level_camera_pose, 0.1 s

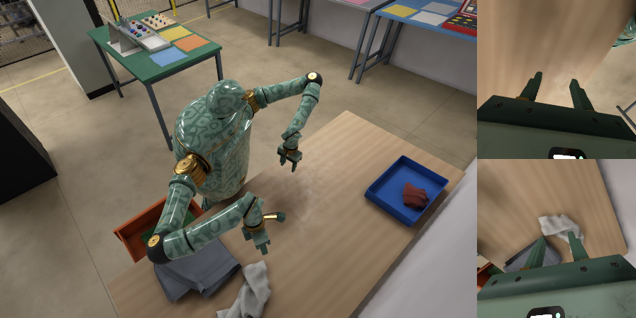R 23 878 377, 16 98 -13, 31 -18 -94, 44. L 182 1029 844, 0 100 0, -73 0 68, 55. Base. Camera 1975, -5 75 66, 100 6 0
R506719344516598487531482406044 L545757461500600500427500568055 B500500500

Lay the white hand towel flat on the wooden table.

R506729347513599489516487402044
